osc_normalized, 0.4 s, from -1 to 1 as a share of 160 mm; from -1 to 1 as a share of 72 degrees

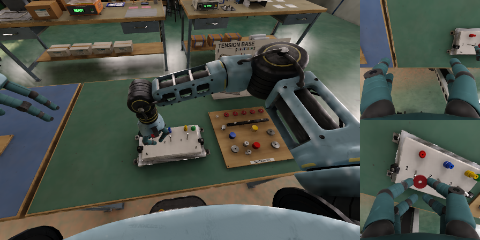R 375 56 114, 0 -1 -100, 37 -93 1, 22, tips 19 -19 131, 19 20 131, -19 12 129, -19 -12 129. L 378 363 310, 0 0 -100, 0 -100 0, 112, tips 19 66 131, 19 -66 131, -19 -66 131, -19 66 131. Base. Camera 125 -6 570, 57 -8 -81, -13 -99 0

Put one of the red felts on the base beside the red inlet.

[-0.012, 0.025, -0.045, -0.001, 0.000, 0.011, 0.87, 0.000, 0.000, 0.000, 0.000, 0.000, 0.000, 0.000, 0.000, 0.000, 0.000, 0.000, 0.000, 0.001, -0.003, 0.001, 0.000, 0.000, 0.000, -1.00, 0.000, 0.000, 0.000, 0.000, 0.000, 0.000, 0.000, 0.000, 0.000, 0.000, 0.000, 0.000, 0.000, 0.000, 0.000]
